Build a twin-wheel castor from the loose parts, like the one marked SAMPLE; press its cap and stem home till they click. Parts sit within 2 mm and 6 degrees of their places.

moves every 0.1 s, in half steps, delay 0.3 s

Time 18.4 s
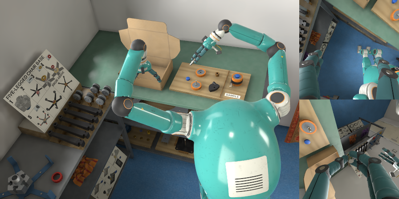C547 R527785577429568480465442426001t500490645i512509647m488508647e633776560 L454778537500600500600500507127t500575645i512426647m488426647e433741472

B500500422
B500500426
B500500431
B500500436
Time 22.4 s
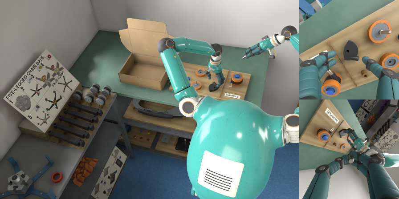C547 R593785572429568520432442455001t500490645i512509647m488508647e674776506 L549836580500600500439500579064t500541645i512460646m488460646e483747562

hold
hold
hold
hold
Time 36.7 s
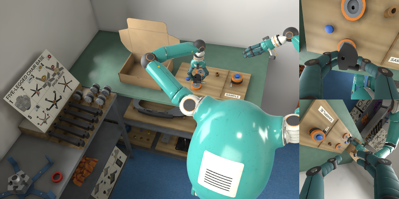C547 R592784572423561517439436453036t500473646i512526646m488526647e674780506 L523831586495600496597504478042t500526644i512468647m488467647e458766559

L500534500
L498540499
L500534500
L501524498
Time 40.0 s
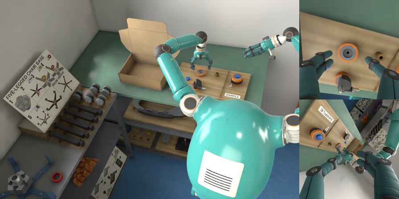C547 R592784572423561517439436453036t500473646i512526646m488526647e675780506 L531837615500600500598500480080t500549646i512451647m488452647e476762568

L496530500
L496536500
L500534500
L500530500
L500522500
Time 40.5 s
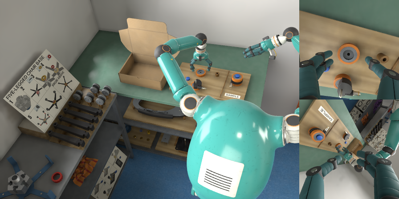C547 R592784572423561517439436453036t500473646i512526646m488526647e675780506 L531843616500600500598500480080t500549646i512451647m488452647e477763569

L500512500
hold
hold
hold
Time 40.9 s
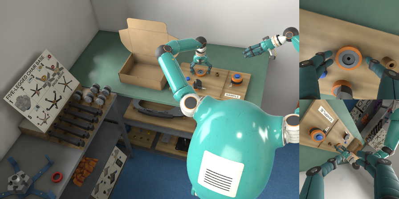C547 R592784572423561517439436453036t500473646i512526646m488526647e675780506 L531847616500600500598500480080t500549646i512451647m488452647e478764569

Lt500496500i500505500m500505500
hold
Lt500496500i500505500m500505500
Lt500497500i500505500m500505500
Li500505500m500505500
Lt500497500i500505500m500505500
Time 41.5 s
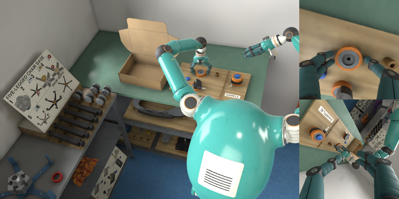C547 R592784572423561517439436453036t500473646i512526646m488526647e675780506 L531848616500600500598500480073t500546646i512456647m488457647e478764569

Lt500496500i500505500m500505500
Lt500495500i500505500m500505500
Lt500495500i500505500m500505500
Lt500495500i500505500m500499500
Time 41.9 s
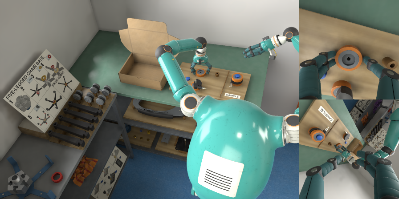C547 R592784572423561517439436453036t500473646i512526646m488526647e675780506 L531847616500600500598500480064t500542646i512461647m488462647e478764569

Lt500499500i500501500m500501500
Lt500494499i500504499m500505499
Lt500488498i500508499m500511499
Lt500485497i500511498m500513498
L500490500m500512498
L500470500t500484497i500512498m500513498
L499448497
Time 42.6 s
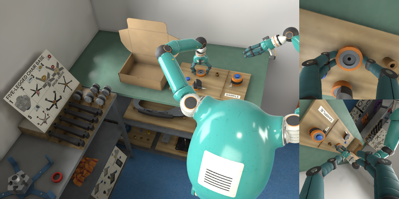C547 R592784572423561517439436453036t500473646i512526646m488526647e675780506 L531848616500600500598500480058t500539645i512465646m488464647e478764569

L497428492
L488432471
L477454441
L468478424
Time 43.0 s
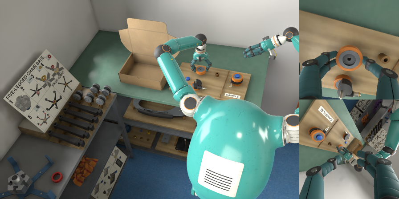C547 R592784572423561517439436453036t500473646i512526646m488526647e675780506 L530839615500600500598500480057t500538645i512465646m488464647e476763568

L466492419
L468500424
L473500435
L481500451
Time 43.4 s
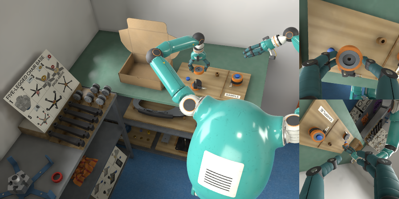C547 R592784572422561517439436453036t500473646i512526646m488526647e675780506 L525831600500600501598500480057t500538645i512465646m488464647e462764560

L489500469
L494500483
L497500492
L498500495
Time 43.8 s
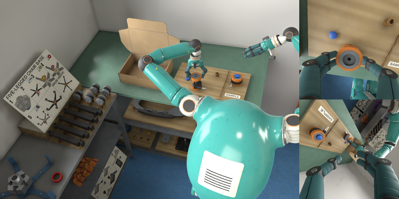C547 R592784572423561517439436453036t500473646i512526646m488526647e675780506 L520831589500600501598500480057t500538645i512465646m488464647e453769556

hold
hold
hold
hold
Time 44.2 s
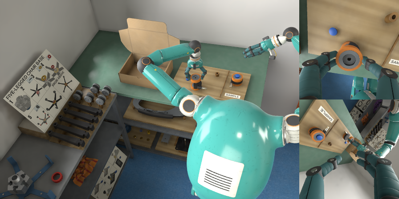C547 R592784572423561517439436453036t500473646i512526646m488526647e675780506 L520831588500600500598500480057t500538645i512465646m488464647e453770555

hold
L502510501
L502520501
L502524501
L500524500
L500522500
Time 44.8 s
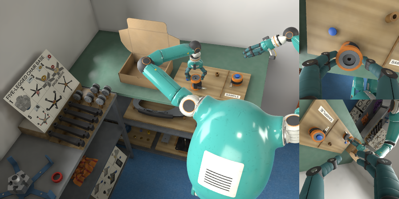C547 R592784572423561517439436453036t500473646i512526646m488526647e675780506 L520833588500600500598500480057t500538645i512465646m488464647e453770556

L500520500
L500512500
L500504500
hold
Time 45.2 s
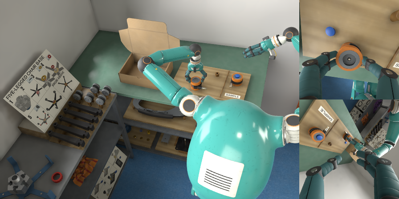C547 R592784572423561517439436453036t500473646i512526646m488526647e675780506 L520838588500600500598500480057t500538645i512465646m488464647e453770556

hold
L500500500t500489499i500509499m500510499
L500502500t500496500i500503500m500503500
Lt500501500i500499500m500499500
Lt500502500i500498500m500498500
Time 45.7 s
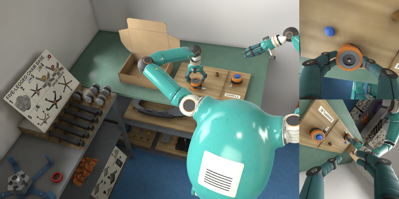C547 R592784572423561517439436453036t500473646i512526646m488526647e675780506 L520838588500600500598500480057t500538645i512465646m488464647e453770556

Lt500503500i500497500m500497500
Lt500504500i500496500m500496500
L500498500t500507500i500491500m500492500
L500492500t500505500
L498474504
L493458512
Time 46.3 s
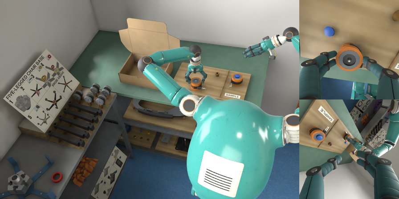C547 R592784572423561517439436453036t500473646i512526646m488526647e675780506 L520839588500600500598500480066t500543646i512461647m488460647e453770556

L480460539
L464474567m500499500
L462494571
L467508560
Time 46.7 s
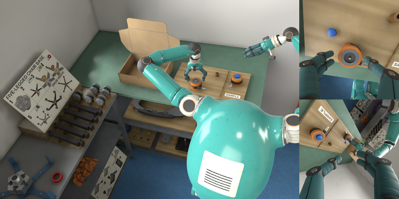C547 R592784572423561517439436453036t500473646i512526646m488526647e675780506 L519832590500600500598500480076t500547646i512454647m488455647e453770555

L480516539
L490520520
L497514507
L499508502
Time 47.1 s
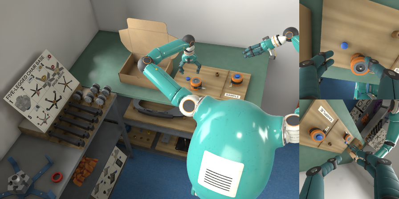C547 R592784572423561517439436453036t500473646i512526646m488526647e675780506 L511832604500600499598500480076t500547646i512454647m488454647e454770556

L499504502
hold
L500500500
hold
